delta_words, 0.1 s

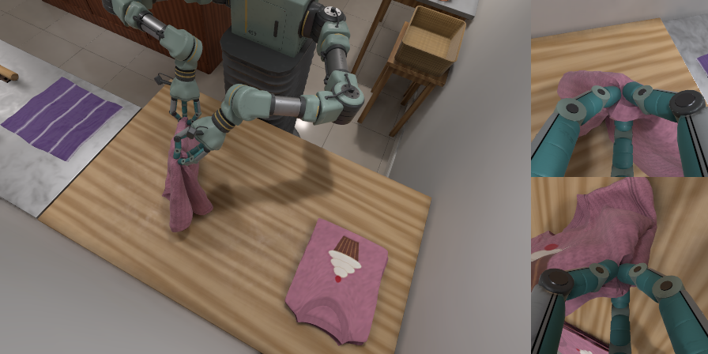R -220 777 601, -14 92 -37, 71 35 61, 4, tips 0 -10 146, 2 4 147, -13 9 145. L -183 678 394, -71 61 -35, -70 -61 37, 5, tips 0 12 146, 3 -4 147, -15 -4 145. Base. Camera 1003, 6 89 45, 100 -7 0

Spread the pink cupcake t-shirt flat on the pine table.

R right 26 down 26 away 5 ccw 1 tipright 1 open 19t500523485i471481473m526484480 L right 29 down 27 away 6 tipright 1 open 15t500479487i470519473m527511482 B500500500
